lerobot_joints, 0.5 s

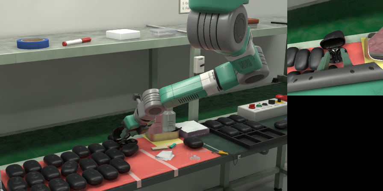R joints 67 67 -120 102 16 -41 -112, 542 -59 49, 68 7 -73, 11 -99 0, 35. Torso joints 192. Camera -801 718 639, 81 -51 -27, -53 -85 0
{"j1.pos": 66.8, "j2.pos": 67.2, "j3.pos": -120.3, "j4.pos": 101.6, "j5.pos": 16.2, "j6.pos": -41.4, "j7.pos": -112.4, "grip.pos": 32, "t1.pos": 192.1}

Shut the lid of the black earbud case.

{"j1.pos": 59.1, "j2.pos": 72.7, "j3.pos": -115.8, "j4.pos": 96.9, "j5.pos": 25.7, "j6.pos": -40.6, "j7.pos": -113.8, "grip.pos": 32, "t1.pos": 192.0}
